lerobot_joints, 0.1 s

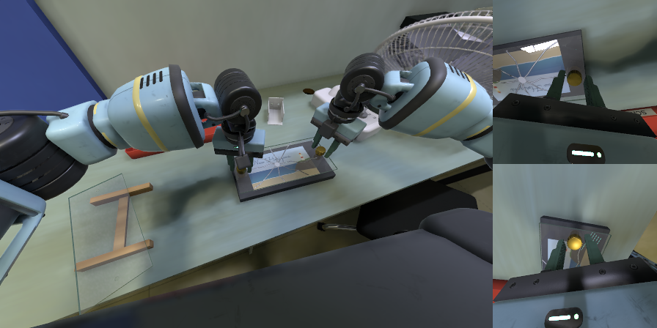R joints 107 59 -70 111 -96 98 114, 490 -304 818, 0 0 -100, -90 -45 0, 37. L joints 121 5 -87 89 -93 93 -115, 475 -55 818, -1 -1 -100, 32 95 -1, 36. Torso joints 296. Base. Camera 219 -15 1187, 58 -12 -81, -21 -98 0
{"right_j1.pos": 107.2, "right_j2.pos": 58.6, "right_j3.pos": -69.6, "right_j4.pos": 111.4, "right_j5.pos": -96.1, "right_j6.pos": 98.4, "right_j7.pos": 114.4, "right_grip.pos": 33, "left_j1.pos": 120.6, "left_j2.pos": 4.5, "left_j3.pos": -86.6, "left_j4.pos": 88.8, "left_j5.pos": -93.1, "left_j6.pos": 92.8, "left_j7.pos": -114.7, "left_grip.pos": 33, "t1.pos": 295.8, "forward.pos": 0.0, "left.pos": 0.0, "turn_left.pos": 0.0}

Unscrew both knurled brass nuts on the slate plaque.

{"right_j1.pos": 106.2, "right_j2.pos": 58.3, "right_j3.pos": -68.3, "right_j4.pos": 111.4, "right_j5.pos": -96.6, "right_j6.pos": 99.0, "right_j7.pos": 136.5, "right_grip.pos": 33, "left_j1.pos": 120.8, "left_j2.pos": 4.4, "left_j3.pos": -86.9, "left_j4.pos": 88.6, "left_j5.pos": -92.8, "left_j6.pos": 92.7, "left_j7.pos": -136.9, "left_grip.pos": 33, "t1.pos": 295.8, "forward.pos": 0.0, "left.pos": -0.2, "turn_left.pos": 0.0}
